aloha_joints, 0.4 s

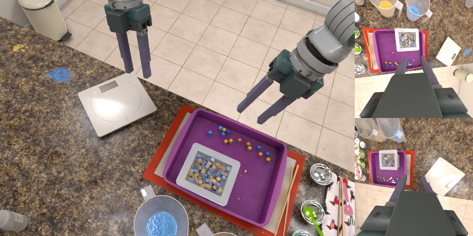R joints 81 32 -80 99 -105 77 -110, 409 -56 1190, 27 24 -93, -3 -96 -26, 38. L joints 70 59 -64 104 83 -80 47, 395 208 1194, 25 -26 -93, 6 -96 28, 38. Torso joints 787. Camera 703 163 1633, -45 -17 -88, -45 89 5
[1.218, 1.033, -1.115, 1.817, 1.457, -1.388, 0.828, 0.48, 1.420, 0.551, -1.389, 1.723, -1.833, 1.350, -1.913, 0.48, 0.787]

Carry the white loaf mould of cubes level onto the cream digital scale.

[0.976, 1.186, -1.051, 1.701, 1.562, -0.951, 0.559, 0.48, 1.268, 0.374, -1.440, 1.685, -2.222, 1.081, -1.641, 0.48, 0.787]
